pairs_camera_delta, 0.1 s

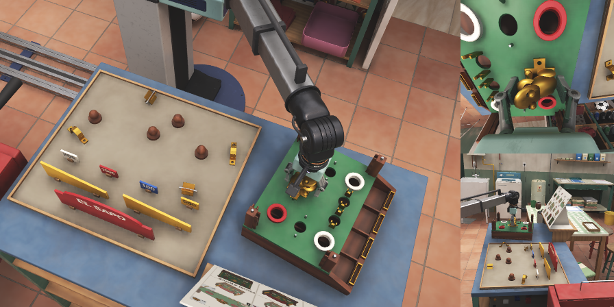R 183 76 1161, -3 50 86, -86 -46 23, 67. Base. Camera 1147, 4 -50 -86

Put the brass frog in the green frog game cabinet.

position x=+0 y=+2 z=+4 grip=-11
